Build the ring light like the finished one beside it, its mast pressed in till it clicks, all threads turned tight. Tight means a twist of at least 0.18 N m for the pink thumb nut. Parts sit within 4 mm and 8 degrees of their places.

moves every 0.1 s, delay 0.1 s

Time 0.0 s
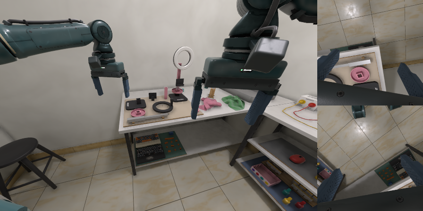C531 R540539298500600500402500518110e605497262 L456547350500600501401500517110e408506294 E510530

hold
R500497500 L500497500
R500490500e500491500 L500490500e500491500
R500482500e500482500 L500482500e500482500
R500479500e500478500 L500478500e500478500
R500482500e501480500 L500481500e499479500
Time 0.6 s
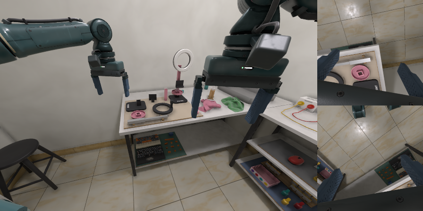C531 R540539298500600500402500518110e604497262 L456546350500600501401500517110e408506294 E510530

R500488500e501485500 L500488500e499485500
R500495500
hold
hold
hold
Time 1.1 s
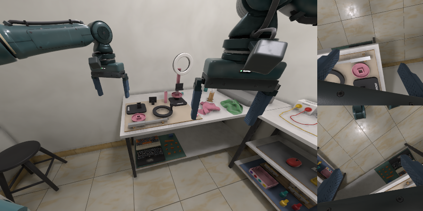C531 R540540298500600500402500518110e605497262 L456547350500600501401500517110e408506294 E510530

hold
L500499500 B504500502
B511499506
B521498512
B531498517
B539497522
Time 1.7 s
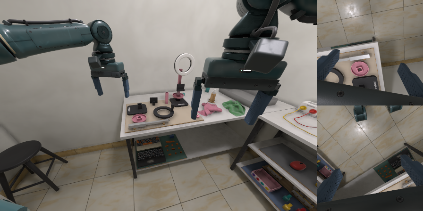C530 R540539298500600501402500518110e605497266 L456547350500600501401500517110e408506295 E510530

B546497526
B553497530
B560497533
B564496535
B567496537
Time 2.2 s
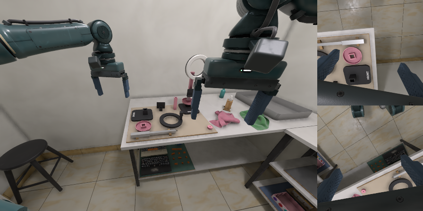C531 R540540298500600501402500518110e605497267 L456547350500600501401500517110e408506296 E510530

B568497538
B569497539
B568497538
B566496537
B563496535
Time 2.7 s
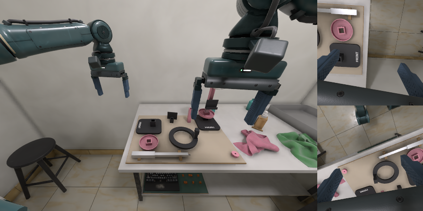C531 R540540298500600500402500518110e605497267 L456547350500600501401500517110e408506296 E510530

B558497533
B552497529
B545497525
B538498521
B529498517
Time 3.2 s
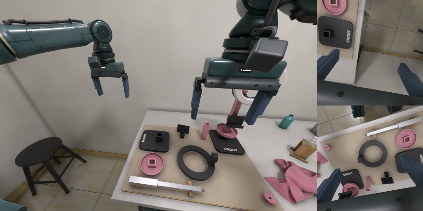C531 R540540298500600500402500518110e605497265 L456547350500600501401500517110e407506295 E510530

B520498512
B510499506
hold
hold
B500500500 E498501
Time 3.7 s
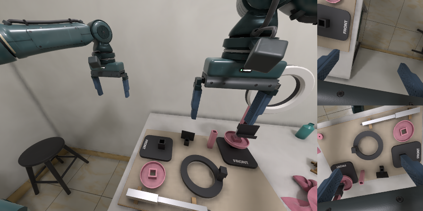C531 R540540298500600500402500518110e605497262 L456547350500600501401500517110e408506294 E510530

E481506
E452515
E420524
E398531
E395532
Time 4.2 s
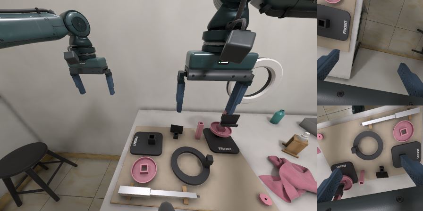C534 R523538305500600501400500496110e594495284 L431546337500600501400500495110e395504272 E498534

E413526
E446516
hold
hold
hold
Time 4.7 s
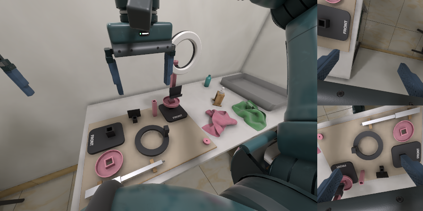C541 R494535308500600500408500461110e568493313 L396543305500600501408500460110e386502232 E477540

hold
hold
hold
R500497501499507503460 L501498500499508501460
R500494502498514506460 L504497499499517502460
R503491506499522509460 L511498497498526503460
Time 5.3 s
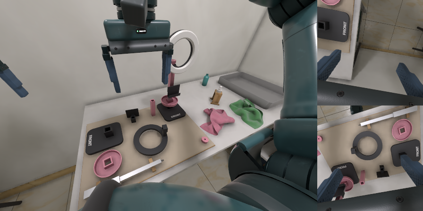C541 R494534308496600499405496470100e570493313 L396542304498600500404498471096e386502231 E476540

R506488510500530511460 L519500494497534503460
R509485514500536513460e532499487 L529504492496541503460e503497503
R512485517499540514460e534500484 L537509490495545503460e504496505
R515486518499542514466e533502484 L542513488493547503467e505498510
R515488517498543514500e530504485 L543516488492547503500e506500514
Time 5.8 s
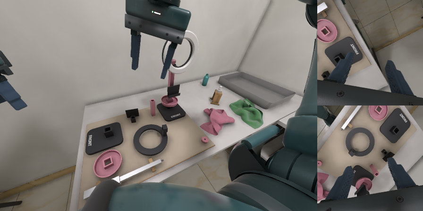C541 R499527316474596509411472535055e586493307 L412546300490599496411493545051e387501234 E476540

R515490516496544514500e528505485 L543519488490547502500e508501518
R516491514494543514500e525506486 L542520489489546501500e510501522
R516492514494543515500e523512492 L540521489488545501500e512503525
R516494513493543516500e521515495 L538522489488545501500e514504527
R516496514492543517500e519518497 L537524490487545500500e516506529
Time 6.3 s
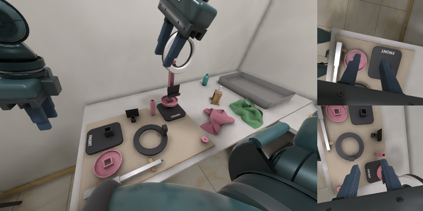C541 R508522323462589526474462589039e599498301 L435557294479597489477506597036e394502246 E476540

R517496515493543518500e517519499 L536524490486545500500e519508531
R518498516494542519500e517520498 L535525491485545500500e521510533
R519500518494541520500e517518496 L534526491484545499500e523514533
R520502520495540520500e514519498 L533526491483544498500e525516532
R519504521497539520500 L531526492482544498500e531508528
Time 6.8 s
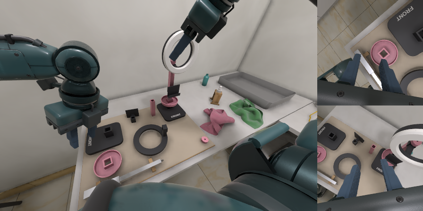C541 R518522333460578548555479581039e608509300 L453570288467593484556533576036e406508264 E476540

R516506521498535518500 L530527493481543498500e533508527
R513508519498531515500 L530527492480543498500e532517527
R507509516498524510500 L529528492479543496500e533517524
R503509512499517507500 L527528493478542496500e535514520
R501505506500509504500 L525527493478542496500e533520519
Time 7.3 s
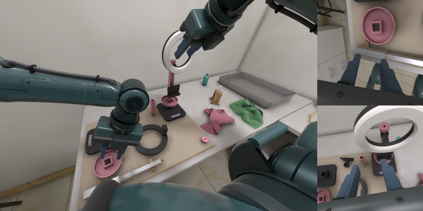C541 R523526342471571564590499543039e610512299 L469585285456587480589545497036e424515277 E476540

R500502502 L524527493477541495500e528527517
L521526493475540494500e524529514
L517525494475539494500e523529511
L512522495477535495500
L507518495480529495500
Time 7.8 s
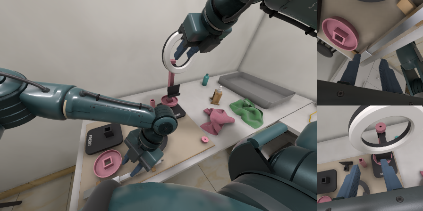C541 R523526342471570565591500540039e610512299 L480599281448582477561518423036e438530284 E476540

L502513496484523496500
L499509498488516497500
L499505499494509499500
hold
L500500499500500500500
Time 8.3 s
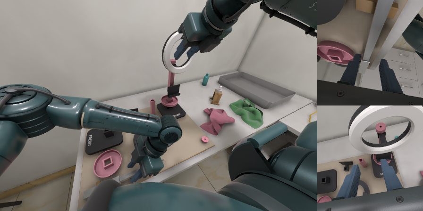C541 R523526342471570565591500541039e610512299 L480603280444580476540500408036e440535285 E476540

hold
hold
L494504500500499499500
L488509500501499498500
L486514498
L487517496e492505499
